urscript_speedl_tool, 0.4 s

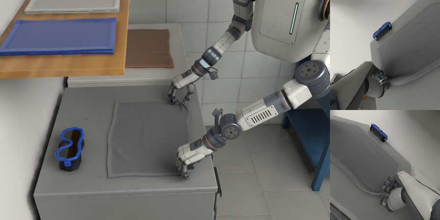R 62 877 1224, -9 100 -3, -98 -9 -20, 18, tips 15 34 122, 21 65 125, 4 68 125, -12 67 122, -27 68 109. L 70 875 843, -7 100 -1, 100 7 5, 0, tips 18 -41 123, 22 -56 127, 4 -48 124, -12 -47 122, -28 -49 109. Camera 891, 0 60 80, 100 0 0

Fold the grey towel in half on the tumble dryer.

speedl(in_tool([0.000, 0.000, 0.000, 0.00, 0.00, 0.00]), a=5) # right
rq_move(255) # right
set_thumb([-0.001, -0.008, 0.007]) # right
set_index([0.001, 0.000, 0.001]) # right
set_middle([-0.001, -0.005, 0.002]) # right
set_ring([0.000, -0.010, 0.000]) # right
set_little([0.000, -0.010, 0.000]) # right
speedl(in_tool([0.000, 0.000, 0.000, 0.00, 0.00, 0.00]), a=5) # left
rq_move(255) # left
set_thumb([0.000, 0.000, 0.000]) # left
set_index([0.000, 0.000, 0.000]) # left
set_middle([0.000, 0.000, 0.000]) # left
set_ring([0.000, 0.000, 0.000]) # left
set_little([0.000, 0.000, 0.000]) # left
